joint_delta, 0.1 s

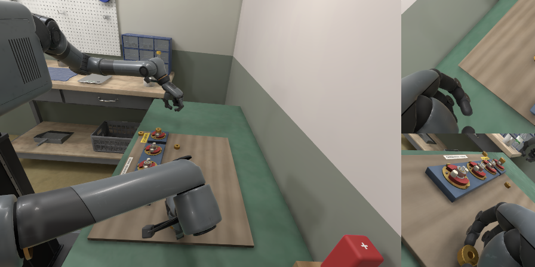R joints 45 51 -52 82 105 -71 -79, 550 -181 26, 0 2 -100, -24 97 2, 10, tips 17 27 108, 25 63 109, 6 44 68, -13 40 60. L joints -11 59 2 119 56 -60 4, 500 386 109, 0 0 -100, -96 29 0, 5, tips 17 -31 107, 25 -62 109, 6 -43 74, -13 -40 67. Torso joints 744. Base. Camera 558 -513 512, 8 86 -51, 99 -4 10

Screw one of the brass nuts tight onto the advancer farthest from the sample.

R528492483574508415448490t501502499i500495498m500500497r500501497 L499499500499500502499501t500500500i500500500m500500500r500500500 T501 B500500500
